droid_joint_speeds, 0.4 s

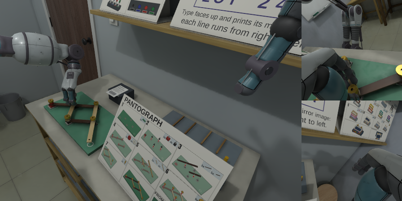R joints 149 38 -81 117 -92 115 -78, 591 -99 521, 0 -1 -100, 87 -50 0, 119, tips 21 -14 152, 30 130 154, 6 130 155. L joints 101 94 -90 86 123 -96 -127, 413 692 67, -1 -1 -100, 44 90 -1, 21, tips 21 -37 153, 34 -79 154, 9 -78 154. Torso joints 434. Base. Camera 334 -136 609, 48 66 -58, 83 -56 6

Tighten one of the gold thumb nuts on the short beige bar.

[-0.01, 0.00, 0.00, 0.00, -0.01, 0.00, 0.00, 0.00, 0.000, 0.000, 0.000, 0.000, 0.000, 0.000, 0.000, 0.000, 0.000, 0.17, 0.38, -0.27, 0.20, 0.44, 0.97, 1.13, 0.76, 0.000, 0.011, 0.001, 0.000, -0.009, 0.000, 0.000, -0.007, 0.000, 0.001, 0.000, 0.000, 0.000]
